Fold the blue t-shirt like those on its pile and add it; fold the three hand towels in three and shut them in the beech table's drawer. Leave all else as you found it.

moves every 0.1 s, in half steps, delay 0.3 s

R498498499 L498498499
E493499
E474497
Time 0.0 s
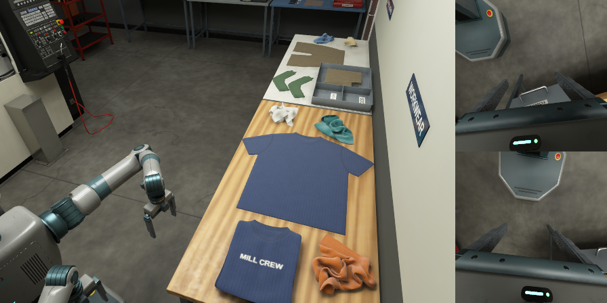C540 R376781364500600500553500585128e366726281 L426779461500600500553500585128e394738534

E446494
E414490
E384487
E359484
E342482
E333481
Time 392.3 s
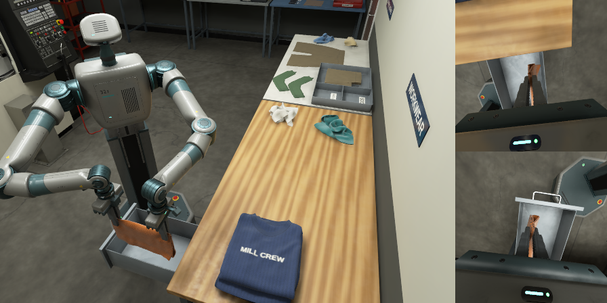C540 R383757448500600500533500595009e298688443 L437757430500600500467500405009e475681506

hold
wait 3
R501500503 L499500502
R501502503 L500504500499502502500
R501508503 L500510500
R500514500e502502501 L501514498e491504496
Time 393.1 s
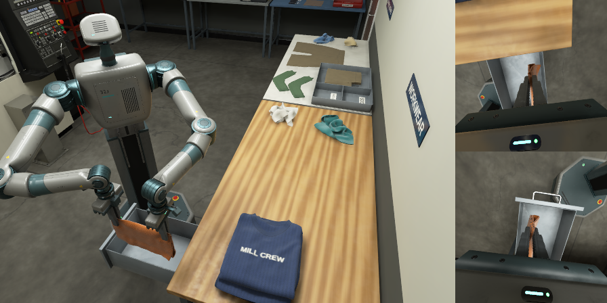C540 R383757448500600500533500595009e298688443 L437757430500600500467500405009e475681506

R499522497 L499522497
R499526497 L499526497498500499500
R500532496 L499532497
R500536496 L500536496
R500538496 L500538496
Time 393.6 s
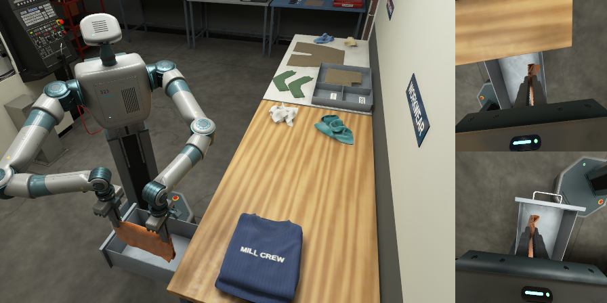C540 R383761448500600500533500595009e298689444 L437760429499600500467500406009e474681505

R498538495 L500538496
R497538496 L500538496
R499538497 L500540496
R499540497 L500538496
R500540496 L499538497
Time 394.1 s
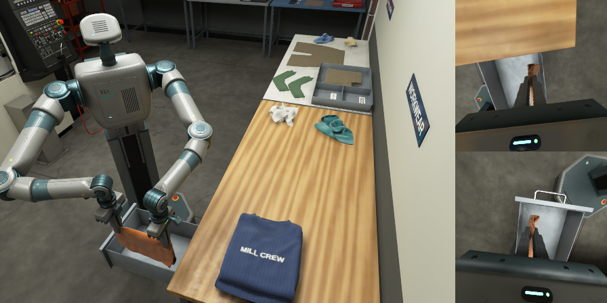C540 R383769446500600500533500595009e298693445 L436770427500600500467500406009e470687505

R499538497 L498538499
R499538497 L498540499
R501538498 L501540498
R499540497 L501540498
R501542498 L498540499
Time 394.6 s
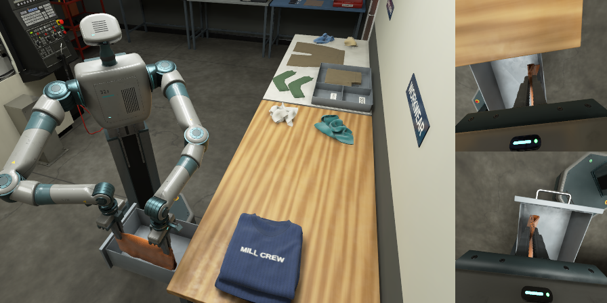C540 R382777445500600500533500595009e298697446 L436777426500600500467500406009e466690504

R498542499 L498540499
R498542499 L500542500
R498540499 L500540500
R500538500e509514504 L500536500
R499534502 L501534503
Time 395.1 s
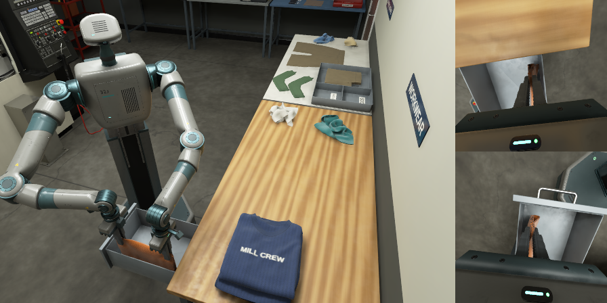C540 R382786444500600500533500595009e299701448 L436787425500600500467500406009e461695504

R504530511 L505530512
R507528521 L507526521497500501500e511512510
R512524530497500501500 L511524532496500500500
R514522536 L511522537
R513522537495500502500 L513522537495500502500
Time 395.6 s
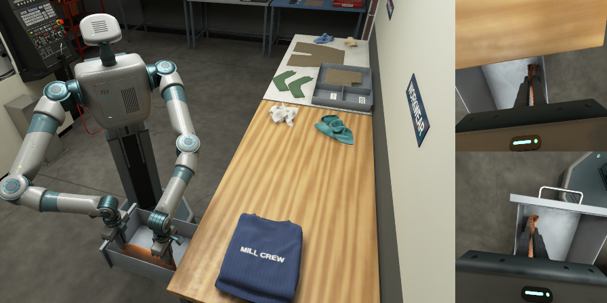C540 R382795444500600500533500595009e300705449 L436795425500600500467500406009e457700504

R512522535 L511522537
R510522534 L511522537
R510522534497502501500 L511522537497502501500
R510522534497502501500 L512522535
R512522535496500500500 L512522535496500503500
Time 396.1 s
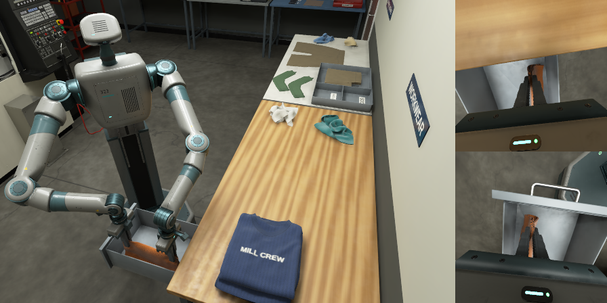C540 R385800451499600498532503595009e303709451 L438800432499600497467496406009e466703509

R512522535 L513522533
R510524534497500501500 L510524534496500503500
R509524531496502503500 L511524532
R510526529 L509526531
R509528531495500502500 L510528529497500501500
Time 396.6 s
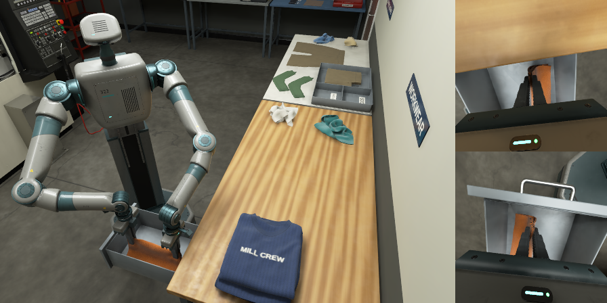C540 R387805458499600496532505594009e306713453 L441805439498600495467494406009e473706515

R510528529 L509528531496500503500
R510528529496500500500 L509526531495500502500
R510526529496500500500 L509526531
R509526531 L507526530
R507522526497500501500 L509522527497500501500
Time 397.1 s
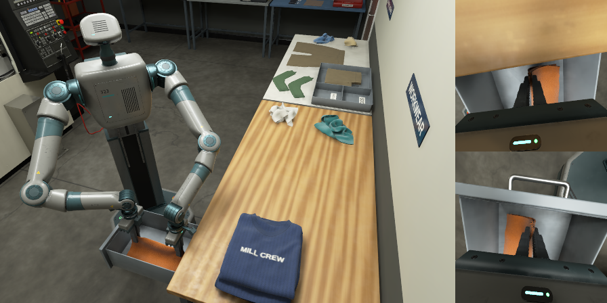C540 R389811464497600493533507594009e310718456 L443811445497600493467492406009e478710520

R506518523497500501500 L508518524
R506514519 L506514521497500501500
R504510515497500501500 L504510515
R502506510 L504506511
hold
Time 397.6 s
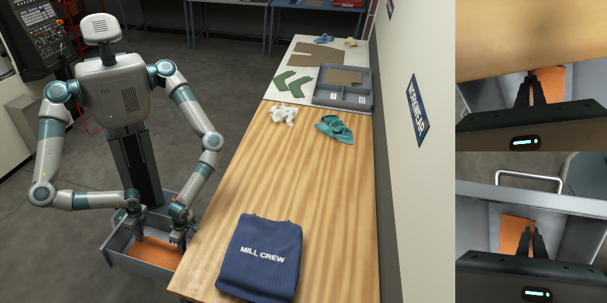C540 R391817469497600491532510594009e314724459 L445817451496599491468490406009e482713526

R501500503
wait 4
L498498499
hold
hold
hold
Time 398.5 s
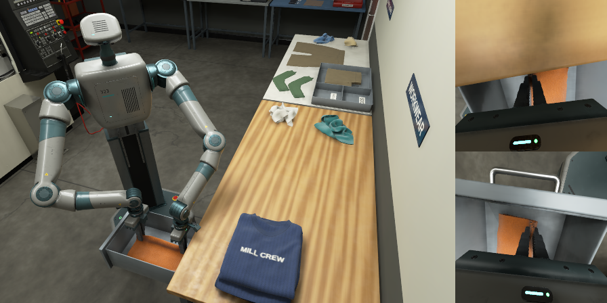C540 R391818471497599490532510594009e315724460 L445818452496599490468490406009e483714527

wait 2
L500498504
R500500504 L501498507
R501500507503500499500 L503498508501502498500
R502500510 L502500510504502497500
R504500511505500498500 L503500512505500498500
R503500512 L502500514505500498500e495494491
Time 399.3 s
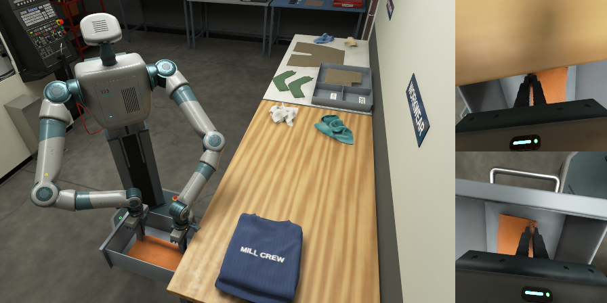C540 R391818471497599490532510594009e315724460 L445818452496599490468490406009e483714527

R504500515505500498505 L504498515505500498506
R504500515505500498500 L506498516505500498500
R506500516505502498516e504498497 L505498518505500498510
R506500516505502498500 L506498519505500498500
R505498518505500498511 L505498518505500498511
